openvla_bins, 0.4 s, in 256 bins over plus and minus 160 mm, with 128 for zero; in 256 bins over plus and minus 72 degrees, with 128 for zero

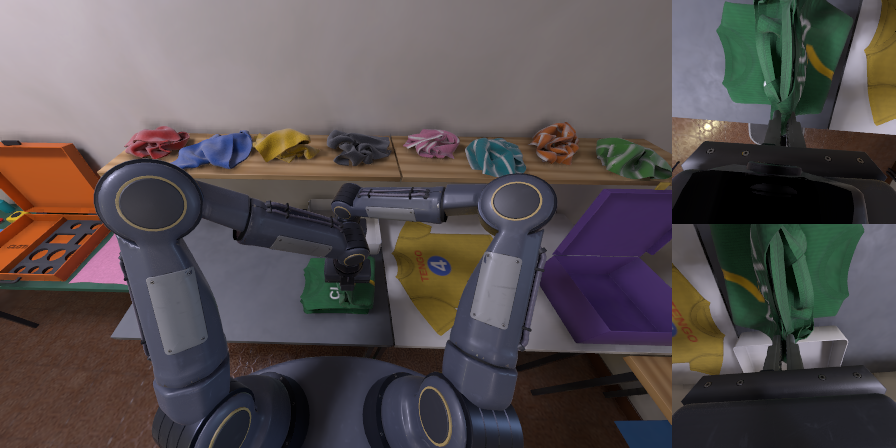R 31 66 728, 0 54 84, -100 -1 1, 6. L 28 173 633, 0 60 80, 100 2 -1, 7. Base. Head 0 48. Camera 772, 0 -67 -74

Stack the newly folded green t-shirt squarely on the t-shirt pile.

124 130 130 128 128 128 11 124 131 131 127 128 128 14 128 128 128 128 128
